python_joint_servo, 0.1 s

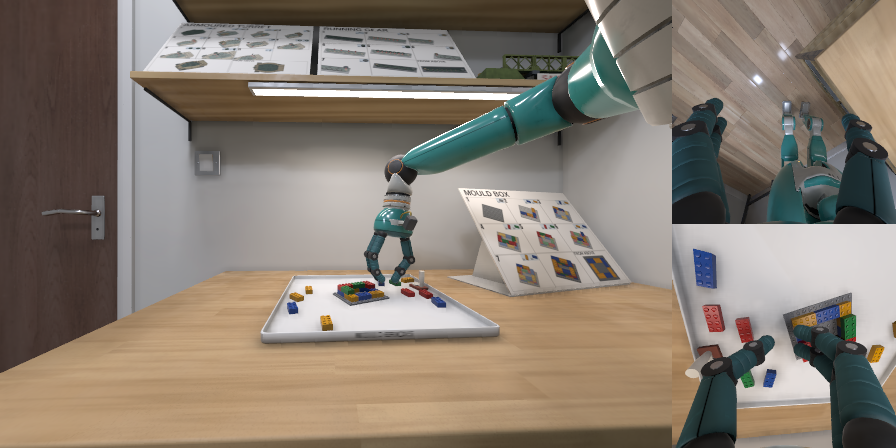R joints 96 115 -84 103 112 -69 -50, 422 -501 49, 8 12 -99, 54 83 14, 21, tips 0 -19 146, 12 19 147, -12 18 147. L joints 138 69 -85 103 -63 95 -26, 470 155 219, 0 0 -100, 0 -100 0, 126, tips 0 75 145, 12 -74 147, -12 -74 147. Torso joints 385. Base. Head -46 0. Camera 158 -65 162, 70 -72 0, -72 -70 0
right.servo_j([1.682, 2.007, -1.464, 1.799, 1.948, -1.204, -0.875])
right.gripper.move(0.021)
right.move_thumb(0.000, -0.019, 0.146)
right.move_index(0.012, 0.019, 0.147)
right.move_middle(-0.012, 0.018, 0.147)
left.servo_j([2.402, 1.212, -1.475, 1.805, -1.105, 1.657, -0.452])
left.gripper.move(0.126)
left.move_thumb(0.000, 0.075, 0.145)
left.move_index(0.012, -0.074, 0.147)
left.move_middle(-0.012, -0.074, 0.147)
torso.move(0.385)
base.move(0.000, 0.000, 0.000)
head.move(-0.800, -0.001)

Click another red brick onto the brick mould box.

right.servo_j([1.692, 2.073, -1.542, 1.765, 2.020, -1.164, -1.046])
right.move_middle(-0.012, 0.019, 0.147)
left.servo_j([2.404, 1.211, -1.475, 1.803, -1.105, 1.659, -0.452])
head.move(-0.798, -0.001)
